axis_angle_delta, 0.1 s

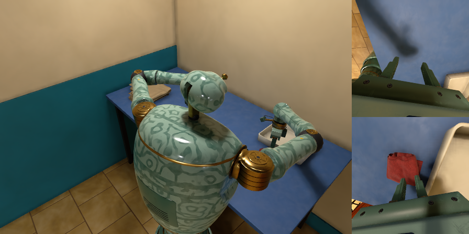R 557 -183 876, -20 -4 -98, 96 18 -20, 24. L 425 222 1002, 8 -5 -100, 87 -49 9, 60. Base. Camera -451 -370 1778, 61 52 -61, 63 -78 -4

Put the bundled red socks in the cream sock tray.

right position: -0.4 0.0 1.0; rotation: 0.18 -0.89 0.42 2.7
left position: 0.0 0.0 0.0
